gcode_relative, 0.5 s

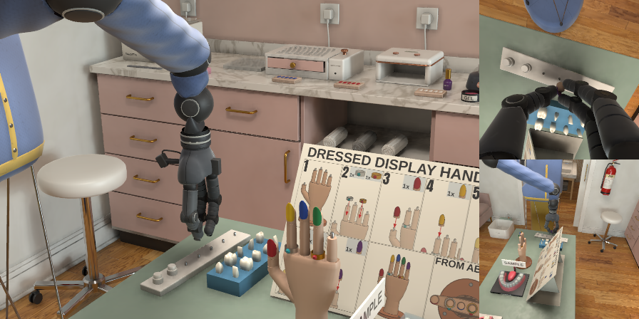R 567 141 85, 0 0 -100, -10 100 0, 3, tips 0 -14 177, 15 16 179, -15 9 177. Camera 1250 -1059 715, -42 85 -33, 90 43 -3

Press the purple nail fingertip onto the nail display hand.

G91 G1 X31.1 Y-16.9 Z57.9 A3.8 B-5.1 C-2.8 S0.0
M100 (thumb) 0.0 16.4 -8.9
M100 (index) 0.0 -15.9 -7.3
M100 (middle) 0.0 -12.3 -5.4
